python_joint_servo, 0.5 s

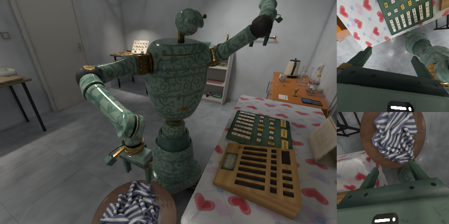R joints 105 58 -114 85 -108 85 -125, 523 -395 894, -1 2 -100, -81 -59 -1, 82. L joints 130 5 51 109 -5 137 -4, 165 503 1253, 0 0 -100, 0 -100 0, 110. Torso joints 301. Base. Camera 938 -457 1369, -80 35 -48, 41 91 -1
right.servo_j([1.835, 1.006, -1.993, 1.481, -1.888, 1.482, -2.189])
right.gripper.move(0.082)
left.servo_j([2.264, 0.083, 0.895, 1.909, -0.094, 2.399, -0.076])
left.gripper.move(0.110)
torso.move(0.301)
base.move(0.000, 0.000, 0.000)

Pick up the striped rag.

right.servo_j([1.525, 0.886, -1.947, 1.205, -1.813, 1.206, -2.211])
right.gripper.move(0.079)
